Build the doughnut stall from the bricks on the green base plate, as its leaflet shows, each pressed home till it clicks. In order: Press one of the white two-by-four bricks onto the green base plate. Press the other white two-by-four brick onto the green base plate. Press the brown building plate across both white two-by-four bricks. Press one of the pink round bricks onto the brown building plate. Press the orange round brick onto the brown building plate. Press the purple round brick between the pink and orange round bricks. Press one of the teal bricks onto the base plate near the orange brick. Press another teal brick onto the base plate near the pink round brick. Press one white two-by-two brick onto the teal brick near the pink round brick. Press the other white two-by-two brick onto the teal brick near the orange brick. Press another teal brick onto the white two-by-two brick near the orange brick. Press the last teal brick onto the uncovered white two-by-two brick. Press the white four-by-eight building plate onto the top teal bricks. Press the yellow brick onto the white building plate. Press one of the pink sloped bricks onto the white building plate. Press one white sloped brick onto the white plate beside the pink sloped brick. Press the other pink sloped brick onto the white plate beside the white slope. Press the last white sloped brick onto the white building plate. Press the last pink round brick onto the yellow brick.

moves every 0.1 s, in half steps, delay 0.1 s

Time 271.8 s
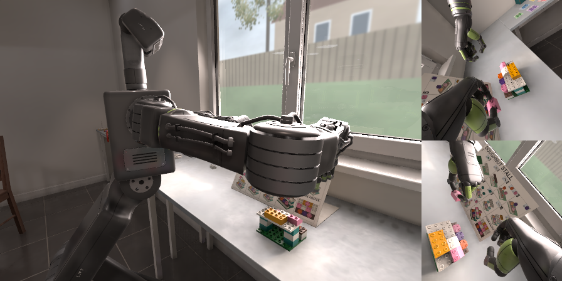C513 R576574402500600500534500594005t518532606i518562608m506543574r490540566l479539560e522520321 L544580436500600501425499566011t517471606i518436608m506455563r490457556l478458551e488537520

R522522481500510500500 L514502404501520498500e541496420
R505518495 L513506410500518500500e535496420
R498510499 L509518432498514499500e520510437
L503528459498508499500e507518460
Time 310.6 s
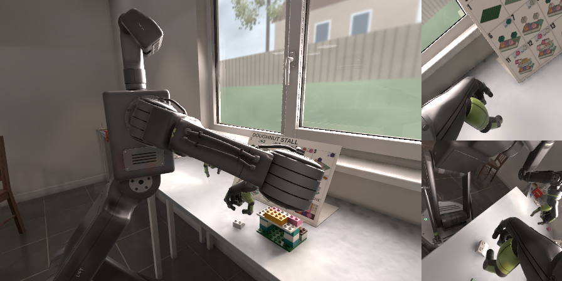C513 R520603422500600500420500560014t517527606i517568608m506544574r490540566l479539560e532537339 L498601512506600493419501441030t515484624i515422626m506456574r490460566l479461560e406579523

L497500562492464492500
L499500564492464492500
L503500565493464490500
L504500568494464490500
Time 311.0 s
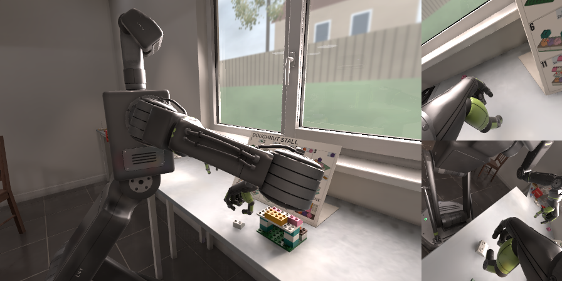C513 R520603422500600500420500560014t517527606i517568608m506544574r490540566l479539560e532537339 L498601527516598488441500419030t515484624i515422626m506456574r490460566l479461560e403580520

L505500570494464490500e507506496
L507498572495464488500
L508498575497464487500
L510500577497464487500
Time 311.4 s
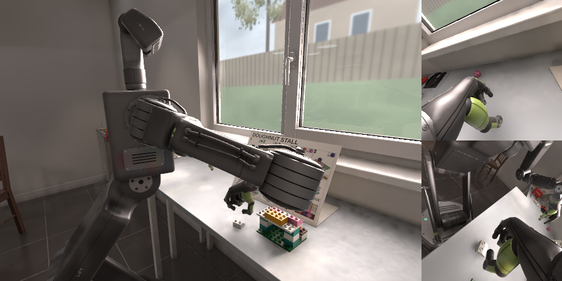C513 R520603422500600500420500560014t517527606i517568608m506544574r490540566l479539560e532537339 L500601543527596490465500406030t515484624i515422626m506456574r490460566l479461560e406582518

L513500578497464487500
L514500577499468489500
L507498548500480494500
hold
